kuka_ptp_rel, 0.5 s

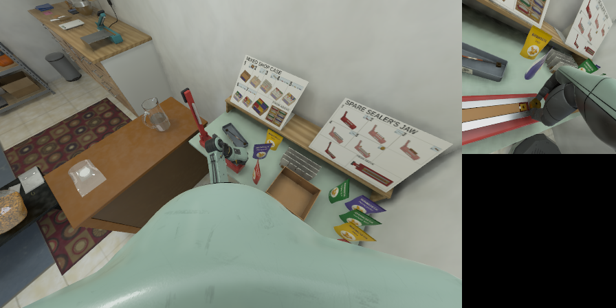R joints -3 6 102 -38 -103 77, 524 -100 836, 0 0 -100, 9 -100 0, 11, tips 20 34 148, 21 75 151, 8 54 76, -14 52 67. Torso joints 680. Camera 97 -8 1644, 51 -6 -86, -12 -99 0

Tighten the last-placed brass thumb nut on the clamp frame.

PTP_REL {A1 0.00, A2 -0.13, A3 0.04, A4 0.03, A5 0.08, A6 0.07}
GRIP(26.8)
SET_thumb({thumb_x -2.6, thumb_y -22.7, thumb_z 2.9})
SET_index({index_x -3.0, index_y 27.0, index_z 2.8})
SET_middle({middle_x 0.0, middle_y 1.4, middle_z 3.6})
SET_ring({ring_x -0.5, ring_y -1.2, ring_z 4.7})
